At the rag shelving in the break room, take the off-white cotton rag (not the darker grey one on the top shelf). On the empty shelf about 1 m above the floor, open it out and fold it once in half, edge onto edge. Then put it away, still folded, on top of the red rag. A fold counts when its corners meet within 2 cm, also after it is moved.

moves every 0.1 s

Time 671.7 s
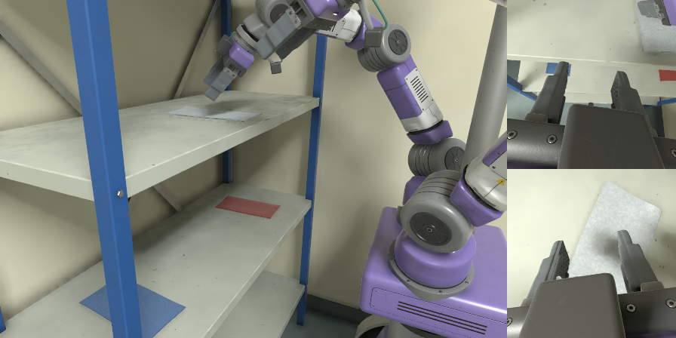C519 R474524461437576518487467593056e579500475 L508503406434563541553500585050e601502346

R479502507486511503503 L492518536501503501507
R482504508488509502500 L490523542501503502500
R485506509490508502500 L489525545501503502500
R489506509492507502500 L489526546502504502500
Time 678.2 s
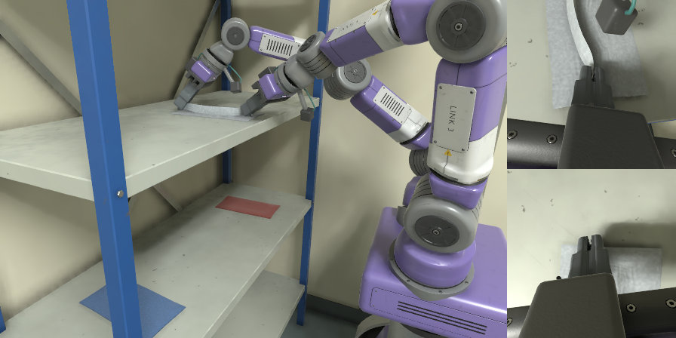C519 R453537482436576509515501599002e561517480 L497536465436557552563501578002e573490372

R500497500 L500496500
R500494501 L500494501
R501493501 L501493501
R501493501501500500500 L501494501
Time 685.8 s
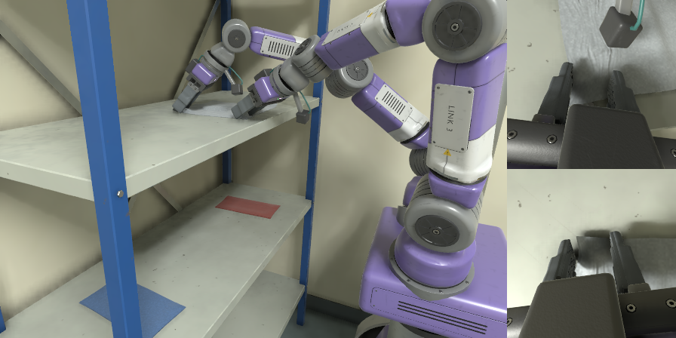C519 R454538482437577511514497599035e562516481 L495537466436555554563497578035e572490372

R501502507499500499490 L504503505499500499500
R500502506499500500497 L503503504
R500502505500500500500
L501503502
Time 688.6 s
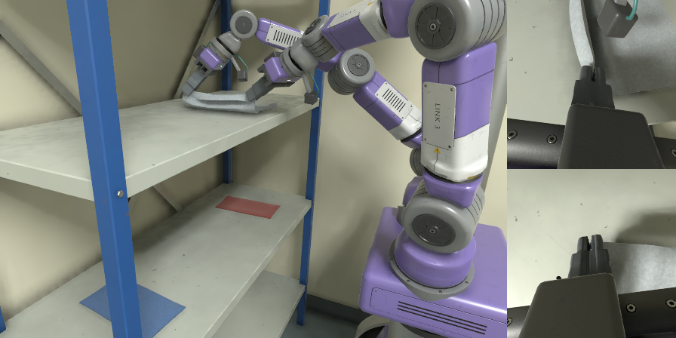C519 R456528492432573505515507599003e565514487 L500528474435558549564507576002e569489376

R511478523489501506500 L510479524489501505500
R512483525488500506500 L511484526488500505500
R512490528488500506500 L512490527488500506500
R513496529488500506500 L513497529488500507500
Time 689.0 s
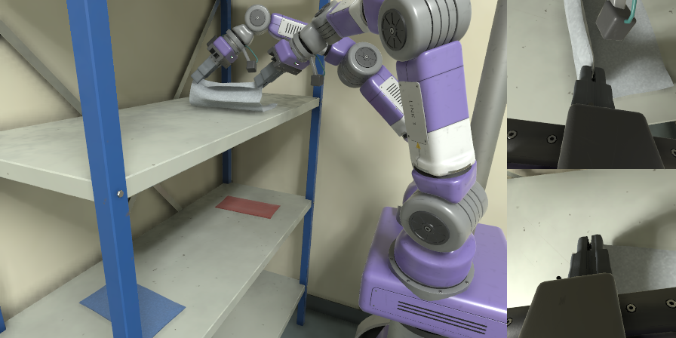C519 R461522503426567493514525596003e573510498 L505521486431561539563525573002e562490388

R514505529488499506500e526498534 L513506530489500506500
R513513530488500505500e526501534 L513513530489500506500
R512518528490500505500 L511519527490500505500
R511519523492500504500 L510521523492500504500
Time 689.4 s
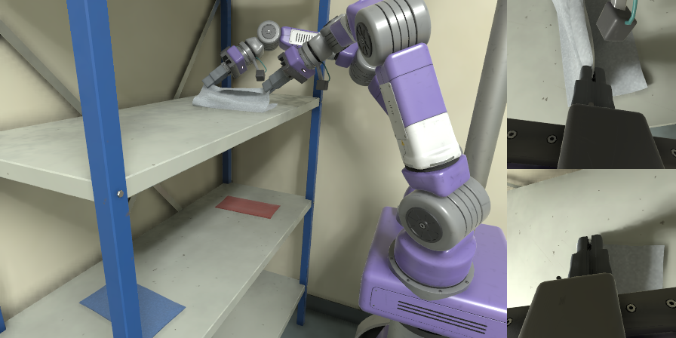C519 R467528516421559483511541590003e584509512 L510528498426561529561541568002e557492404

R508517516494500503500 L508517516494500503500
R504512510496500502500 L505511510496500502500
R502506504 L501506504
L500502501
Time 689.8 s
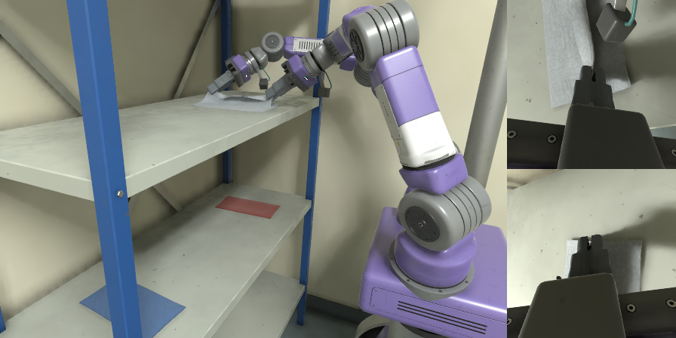C519 R468532520420556480510546588003e588510517 L512532502425560526560546566002e557494412

hold
hold
R501504503500499500500 L501503502500501500500
R502507504 L501507505
R502508505500499500500 L502509506500501499500
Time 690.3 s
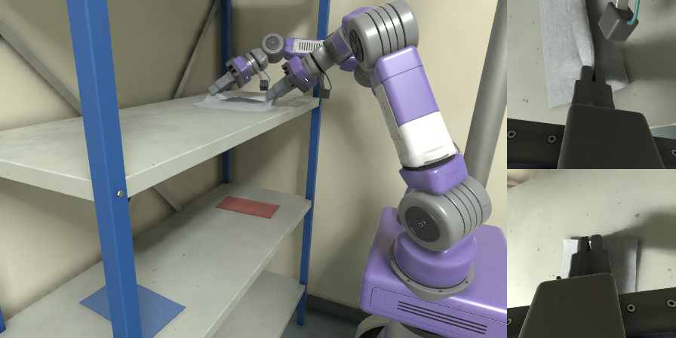C519 R469533521420556479509546588003e589511518 L512533503425560527560546565002e556494412

R502507505501499501513 L502507506500502499514
R501503505502499500500 L503503504502501499500
R500499505505499498531 L504499504504500498532
R500499507510500495500 L506498506509500495500
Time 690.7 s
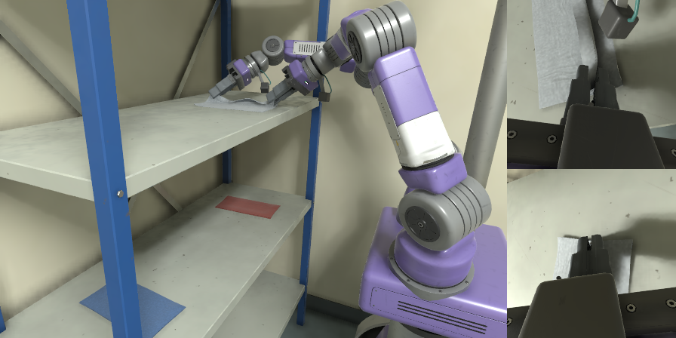C519 R469535523420557480508542590005e588512518 L514535505426561530562543566016e556495413

R502501510514500493540 L507499508514500493534
R503501514515500492531 L508500511516500492500
R505501518516500492530 L510500514516500492519
R506501520516500493500 L511501517516500493500
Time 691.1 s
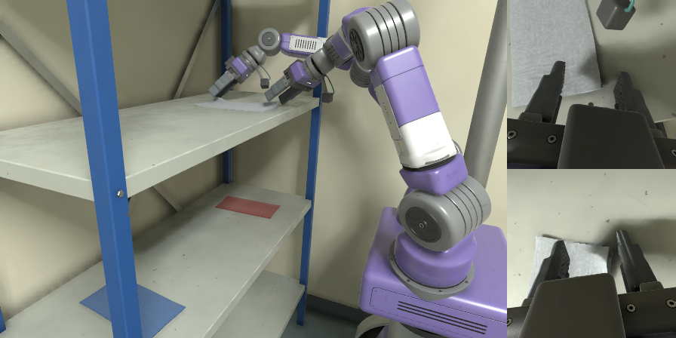C519 R471535529427569494511520597063e584511514 L517535510433561543565520573064e556494410

R507501520515501493500 L511500518515501493500
R505500514510501495500 L508499514510501495500
R503498507505500497500 L504499506505500497500e497502500
R504495500504500498500 L504495499504500499500
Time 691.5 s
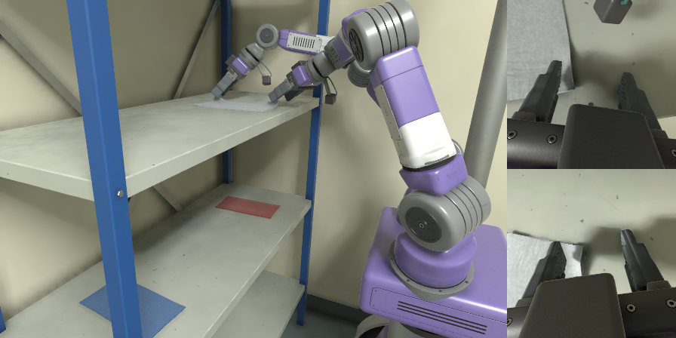C519 R473535535433574506513504599064e582511512 L521534516438558553567503575064e555494410

R506491494504500499500 L506490494504500499500
R509487487502500499500 L509486488502500499500
R510486485 L509486484
R507489487 L506490486
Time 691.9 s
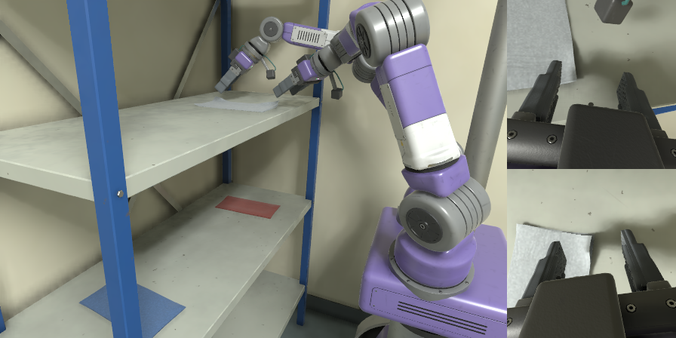C519 R476530531434574508513500599064e585507509 L524529511438556555566500575064e558492404

R504493490 L504493491
R501497496
hold
R500500500 L500500500
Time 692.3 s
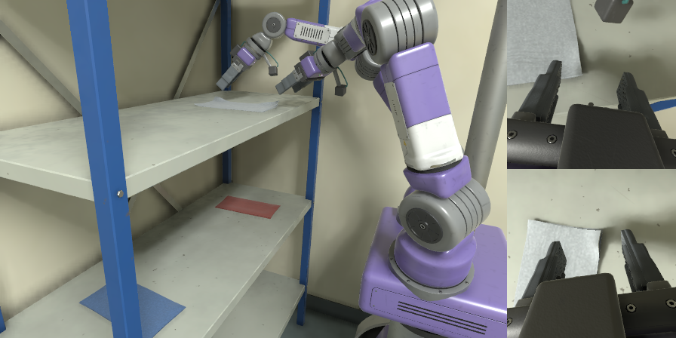C519 R477528528434574508513500599064e586506508 L525528509438557555566500575064e559491402

hold
L500500499
R501500500501499500500 L499498495
R502500499 L499496487
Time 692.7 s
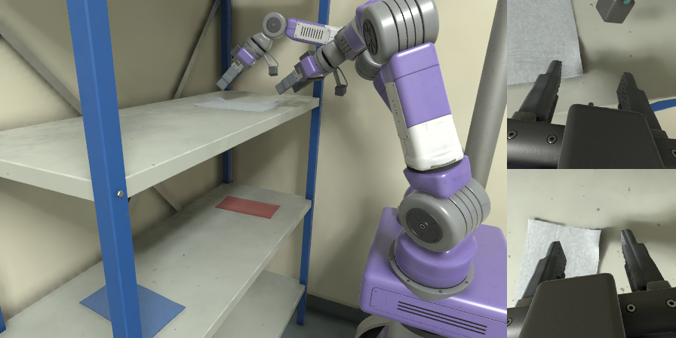C519 R477528528434574508512500599064e587505508 L525527508438557555566500575064e559491401

R504498497502499500500 L499492475500499499500
R505497497503498500500 L498488465499498499497
R507497496504497499500 L496485456499497499500
R508497496504497499500 L496483450499497499500
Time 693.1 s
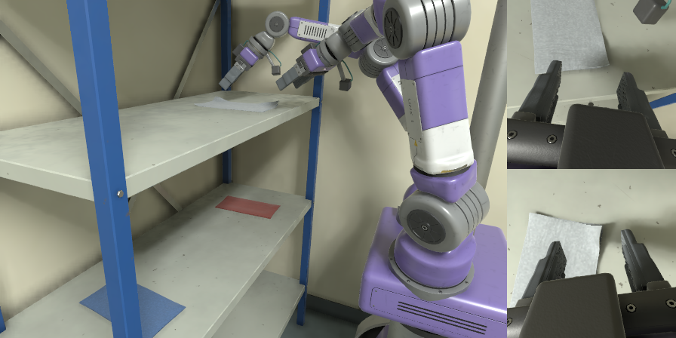C519 R480527527434574510509496599064e589503508 L524522494438557553564500576063e565489388

R508497495505497499500 L496483448499497498495
R508497495505497499497 L496483448499497498496
R508497495505497499500 L495483448499497499500
R508496496504497499500 L496483448498497499500
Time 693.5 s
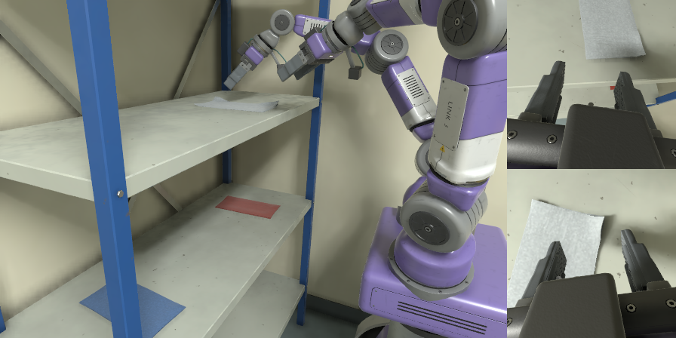C519 R483526525434574512505488599064e594501506 L522515471437559550561499579057e578490369

R508496495504496499500 L496482448498497498500
R509497495505496499500 L496483448499497498497
R510498495506496499500 L496483448499497499500
R513498493507495499500 L496483447499497499500
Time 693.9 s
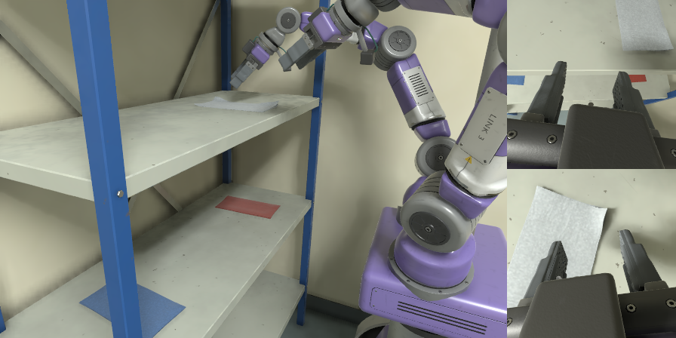C519 R487524523435574514499481598061e598498505 L521507448436561546558499581054e591494357

R517499491509493499500 L495484448499497499500
R521500488512492498495 L496485449499497499497
R524501486514491498500 L496488453498497499500
R525502485514490498493 L496490458498497499500
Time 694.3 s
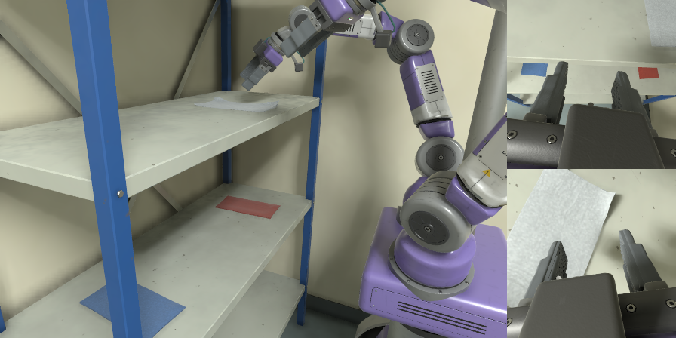C519 R497525517434572520485462591055e612493501 L519500423435563542554500584051e599501347

R526503486514489497500 L496492463499497499500
R526503486515489497500 L497492465500497499500
R526503485515490497500 L497492465499498499500
R526503484514490497496 L497492466499498499496
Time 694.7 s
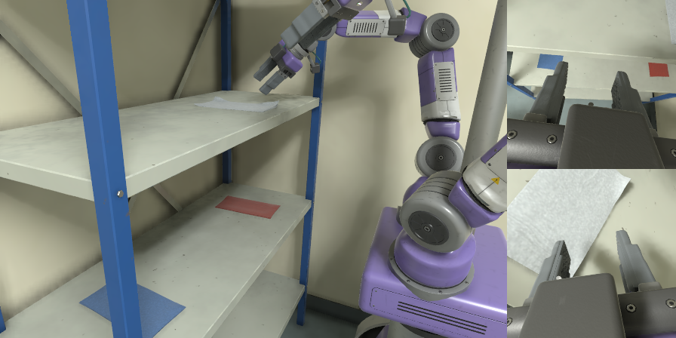C519 R507526512433570524472445579054e621491498 L518497410435564540552499585051e601503344

R526503485514489497500 L497492466499498499500
R526503485515489497500 L497492466499498499495
R526503485515490498500 L497492465499498499500e500505493
R526503485515490497496 L496493465499498499500e499505493
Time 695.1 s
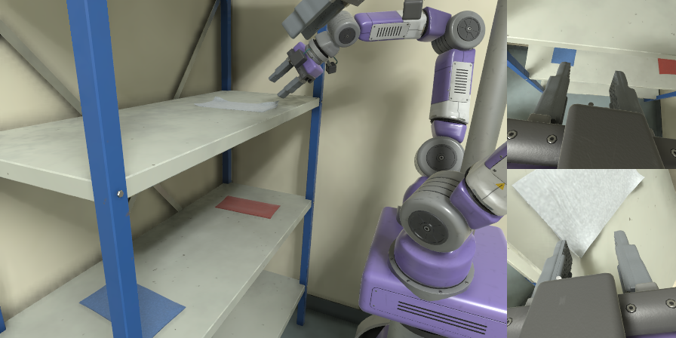C519 R519527505431566529458431559050e634489492 L517494394435566538550499587046e602505341

R526503485514489497500 L496493466499497500500e500504496
R525504485514489497505 L497492466
R524507485514490498500 L498492467500498499497
R521511484514491499530 L497493469500498499497
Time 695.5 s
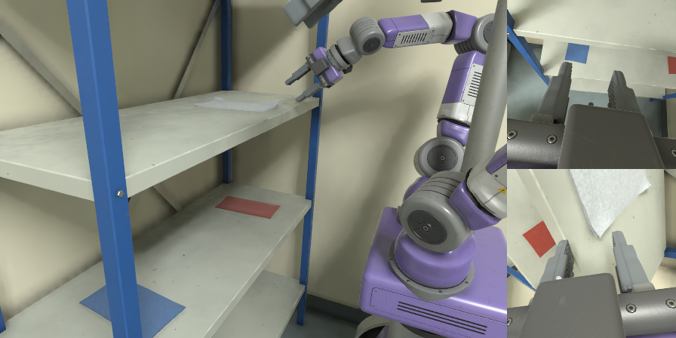C519 R530529499428562532448422535046e647491487 L516490379434566535547500588043e602507340

R511521487510494500500e514502487 L498496480
R501529491505497502534e502498489 L499498491499499500500
R497526495502499502500
R498517496501499501500 L499500499
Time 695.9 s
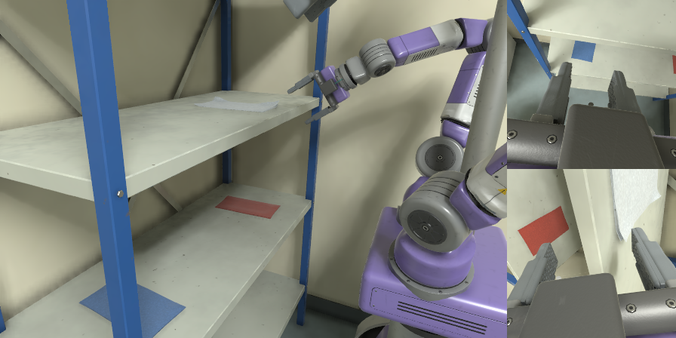C519 R532539494425557534448418523085e650491483 L515489374434567534546500589043e601507340

R499508498500499501500
hold
hold
hold
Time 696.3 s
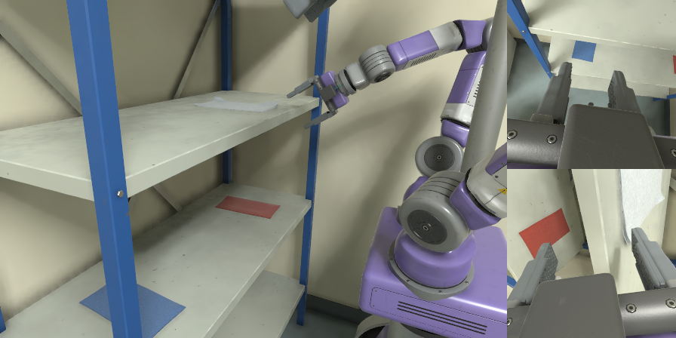C519 R532541494424556533449417523085e649491482 L516489373434567534546500589043e601507340

R497501501
R492503504500500500503
R486505507501500501500
R481507510501500502504
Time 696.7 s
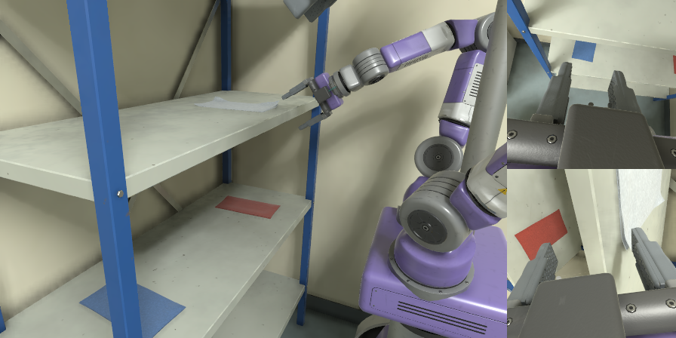C519 R528543496424555534449417522087e645490484 L516489373434567534546500589043e601507340

R477508511501500502500
R476509512501500502500
R479511510501500502500
R484512508
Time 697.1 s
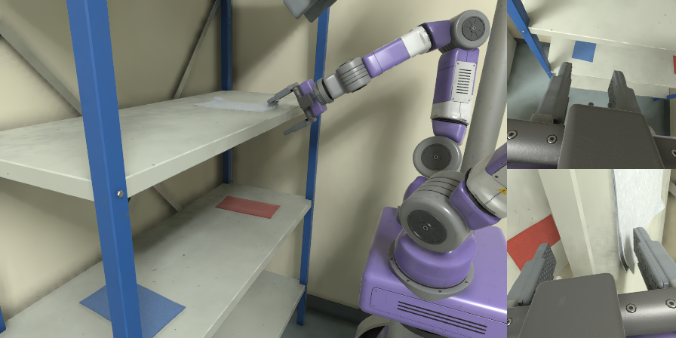C519 R518547500422553534452415521089e634489490 L515489374434567534546500589043e601507340

R491510504500500501500
R498508501
R505505498501500501500
R509504496501500501500
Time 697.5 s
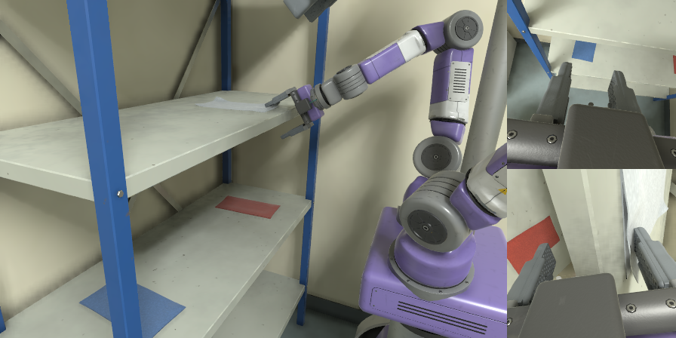C519 R518550500421550535454414520090e632489492 L516489373434567534546500589043e601507340

R514504494500501502500
R518503492500501502500
R520503490501500502500
R519504490501500502500
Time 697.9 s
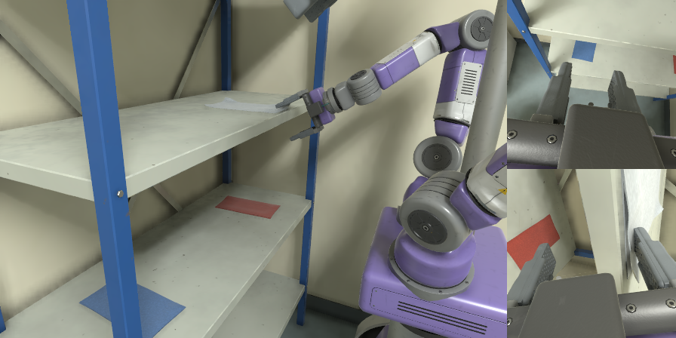C519 R525550497419547536458411519090e638489488 L516489373434567534546500589043e601507340

R516504492501501501500
R512503495501501500482
R506499498500500500500
R500495500499499500464
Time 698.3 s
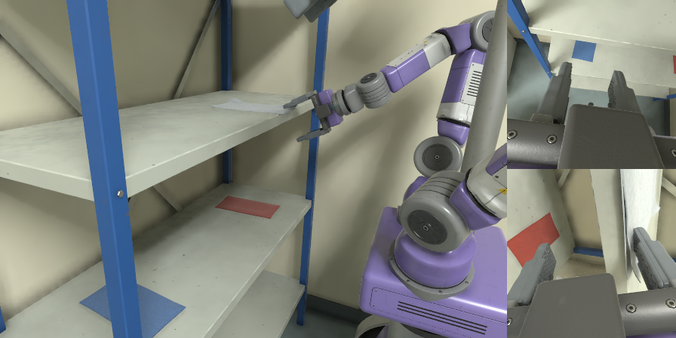C519 R529549495418544537460410518083e642489485 L516489373434567534546500589043e601507340

R497492501
R497493501500500499460
R498495501
R498497502499500498470
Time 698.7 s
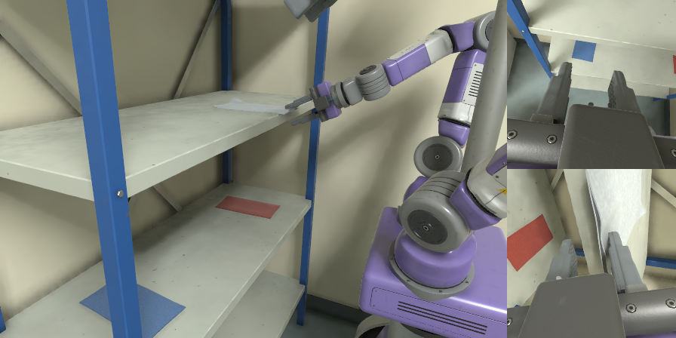C519 R527544496418543537461410517032e644489484 L516489373434567534546500589043e601507340

R498498502
R499500501498500497475
R499497501
R499498501
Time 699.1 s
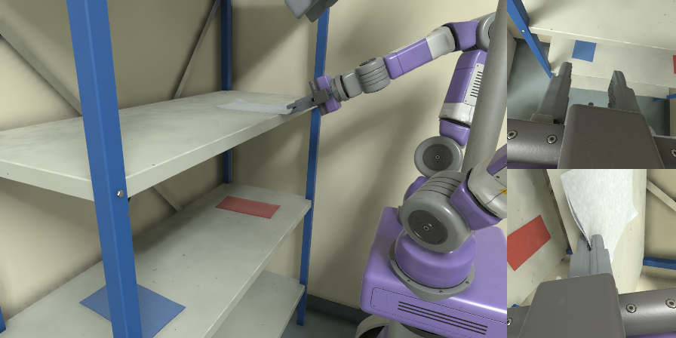C519 R527540496418544537460410518003e645490483 L516489373434567534546500589043e601507340

R498500501
R500501500
R502502500
R502501500
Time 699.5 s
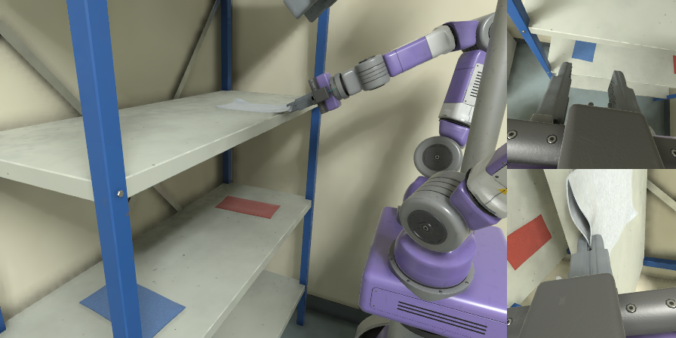C519 R527539496418545537459411519003e645490483 L516489373434567534546500589043e601507340

hold
hold
hold
hold
R502497499500501499500
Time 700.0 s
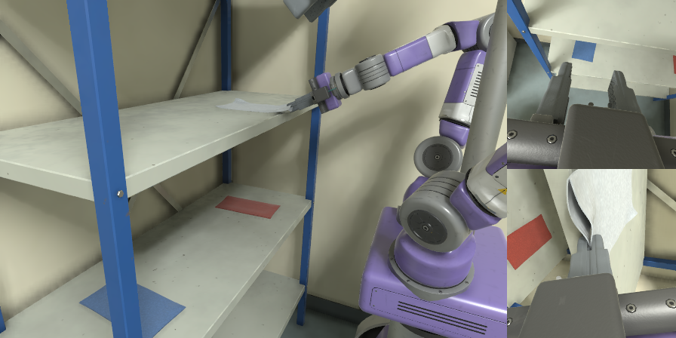C519 R527539496419545537459411519003e646490483 L516489373434567534546500589043e601507340

R504492498
R507483497499501498500
R509474497499501497500
R511470496498500496500
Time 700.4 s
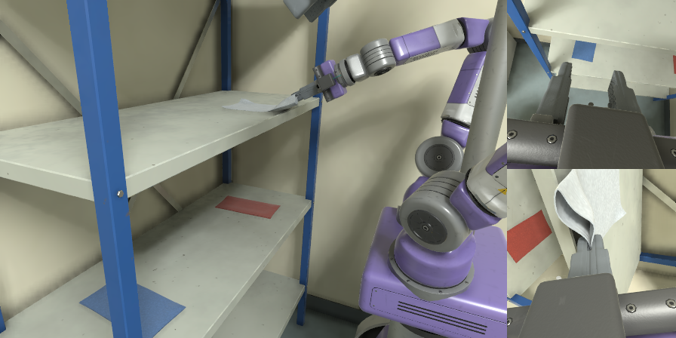C519 R530530495421548537456412520003e650491482 L516489373434567534546500589043e601507340

R512468495498500495500
R513467495498500495500
R514467495497500495500
R514468495497500494500
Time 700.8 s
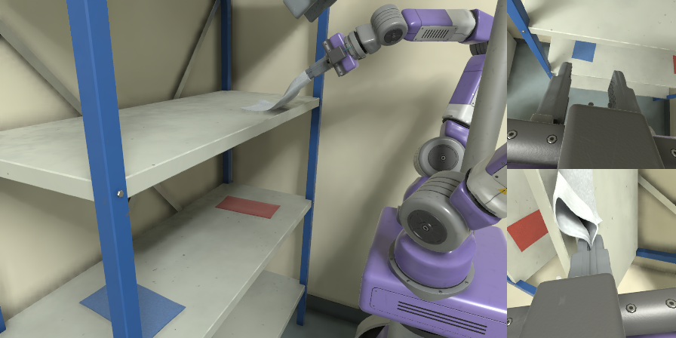C519 R536516493425556535450417524003e654493484 L516489373434567534546500589043e601507340

R512471495498500494500
R508479497498500496500
R505487498
R503494499500500499500
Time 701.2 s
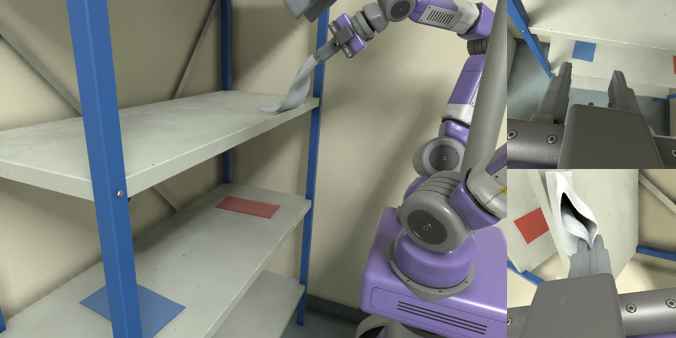C519 R540508491428560534445420525003e653493485 L516489374434567534546500589043e601507340

hold
hold
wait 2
R503500496
R508501491499501500500
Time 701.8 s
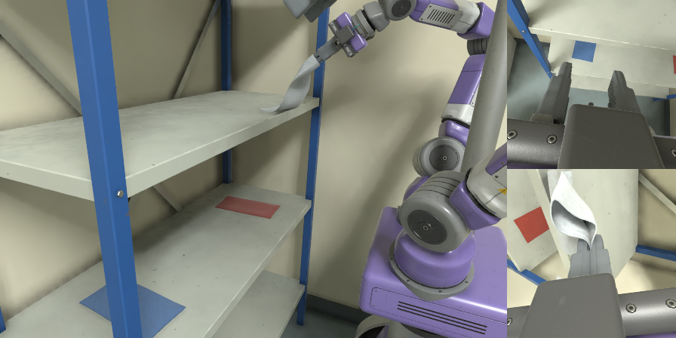C519 R540508491428560534445420525003e654493485 L515489374434567534546500589043e601507340

R516502481499502499500
R520504472499502498500
R520511465499503498500
R515518462499502498500
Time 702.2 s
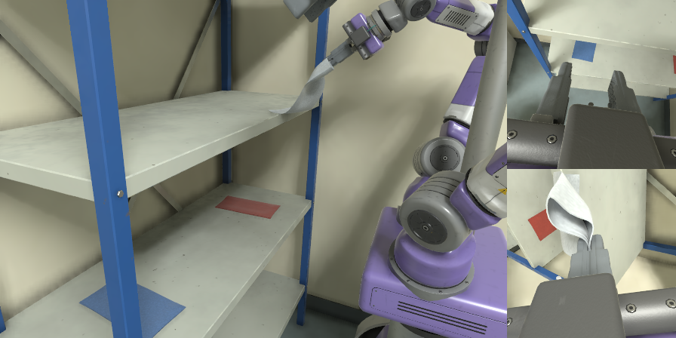C519 R548510480430562535445421528003e657494483 L516489374434567534546500589043e601507340

R503526463
R490534466499499498500
R479538471499498499500
R473540476499497499500
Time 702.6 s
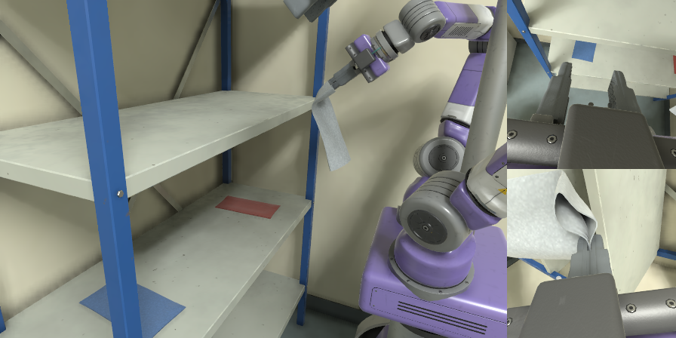C519 R545524465431563535443423528003e650491483 L516489373434567534546500589043e601507340

R470541479499496499500
R469541480500496499500
R470541480500495500500
R470541480499495501500
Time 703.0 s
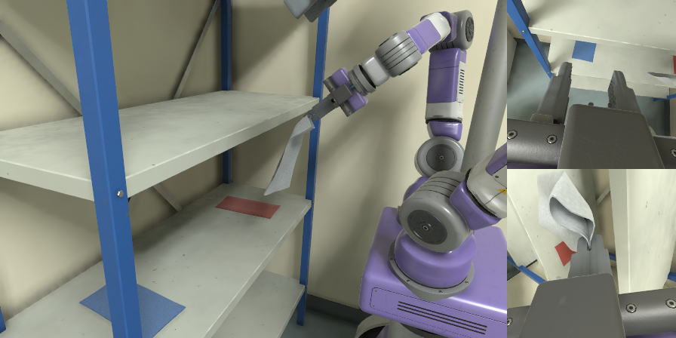C519 R531544455429564530441423525003e615490494 L515489374434567534546500589043e601507340

R471542481499494502500
R472544482500492503500 L500500500
R474544484501491504500e447517503
R474545486501490505500
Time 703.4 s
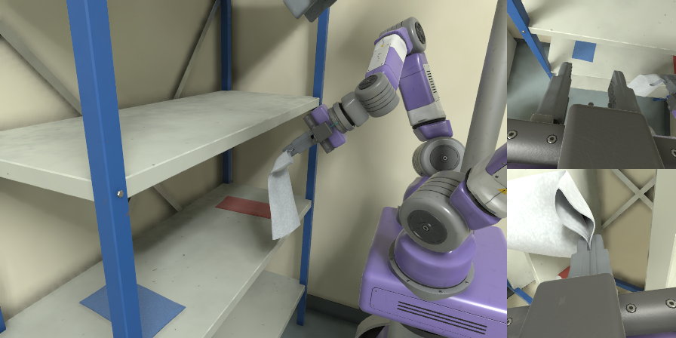C519 R520561448424561523442421519003e596495496 L516489374434567534546500589043e601507340

R474546491502490506500
R476545498502490506500
R480539516502492507500
R484530534502495507500
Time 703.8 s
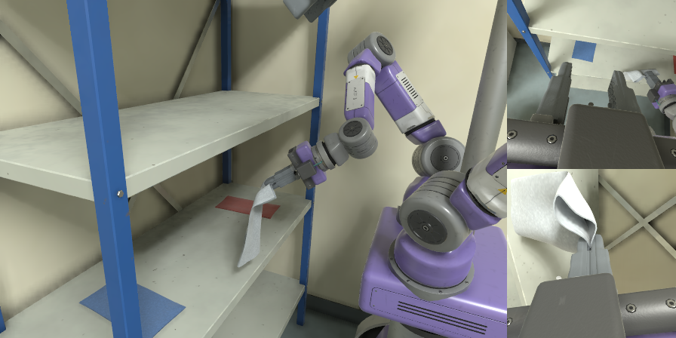C519 R510580447416553514448415509003e579505497 L515489373434567534546500589043e601507340

R491517547502499506500
R496506553501502505500
R499500556501503504500
R500499557502504504500
